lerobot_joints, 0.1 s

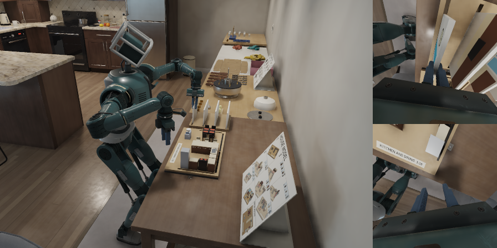R joints 109 81 -91 119 -78 104 3, 351 -358 188, 0 1 -100, 61 -79 -1, 39. L joints 96 67 -93 121 -78 79 -37, 381 224 115, 0 -25 -97, 100 0 0, 7. Torso joints 372. Base. Camera 673 -1444 855, -18 87 -46, 98 21 1
{"right_j1.pos": 108.7, "right_j2.pos": 80.6, "right_j3.pos": -90.6, "right_j4.pos": 119.4, "right_j5.pos": -77.9, "right_j6.pos": 103.8, "right_j7.pos": 2.8, "right_grip.pos": 35, "left_j1.pos": 95.9, "left_j2.pos": 66.9, "left_j3.pos": -92.9, "left_j4.pos": 121.2, "left_j5.pos": -78.4, "left_j6.pos": 79.4, "left_j7.pos": -36.5, "left_grip.pos": 7, "t1.pos": 372.0, "forward.pos": 0.0, "left.pos": 0.0, "turn_left.pos": 0.0}

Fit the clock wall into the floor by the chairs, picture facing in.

{"right_j1.pos": 108.7, "right_j2.pos": 80.6, "right_j3.pos": -90.6, "right_j4.pos": 119.4, "right_j5.pos": -78.0, "right_j6.pos": 103.8, "right_j7.pos": 2.7, "right_grip.pos": 35, "left_j1.pos": 97.1, "left_j2.pos": 66.9, "left_j3.pos": -91.9, "left_j4.pos": 121.1, "left_j5.pos": -77.0, "left_j6.pos": 80.9, "left_j7.pos": -36.3, "left_grip.pos": 5, "t1.pos": 372.0, "forward.pos": 0.0, "left.pos": 0.0, "turn_left.pos": 0.0}
